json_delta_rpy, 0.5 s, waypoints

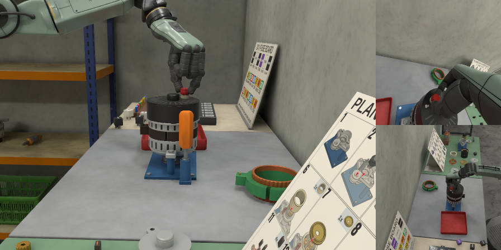R 640 -170 199, 0 0 -100, 41 -91 0, 8, tips 20 37 148, 21 74 149, 8 53 78, -13 50 70. Base. Camera 237 -950 323, 45 86 -25, 89 -46 2

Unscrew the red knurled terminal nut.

{"arm": {"position": {"x": -0.2, "y": -1.0, "z": 1.9}, "rotation": {"roll": -0.1, "pitch": -0.1, "yaw": 10.5}, "grip": 0.00, "thumb": {"thumb_x": 0.2, "thumb_y": 16.3, "thumb_z": -4.8}, "index": {"index_x": 1.9, "index_y": -14.1, "index_z": -4.6}, "middle": {"middle_x": 0.0, "middle_y": 1.0, "middle_z": -1.6}, "ring": {"ring_x": 0.0, "ring_y": 0.8, "ring_z": -2.0}}}
